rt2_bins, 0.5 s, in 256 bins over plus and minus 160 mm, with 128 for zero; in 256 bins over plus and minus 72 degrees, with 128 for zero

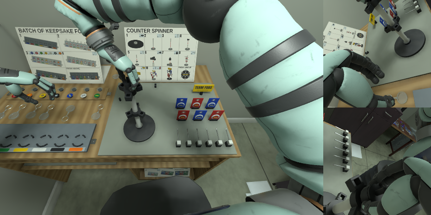R 418 31 288, 0 0 -100, -76 -65 -1, 22, tips 12 22 104, 20 56 105, 5 57 105. L 435 302 250, -1 0 -100, -35 94 0, 31, tips 13 -18 105, 20 -61 106, 6 -61 106. Base. Head -10 48. Camera 111 -12 551, 60 -12 -79, -18 -98 2

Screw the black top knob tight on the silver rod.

0 128 127 128 128 127 28 233 128 128 128 128 128 128 128 128 128 128 128 128 128 128 128 157 128 128 128 128 128 128 128 128 128 128 128 128 128 128
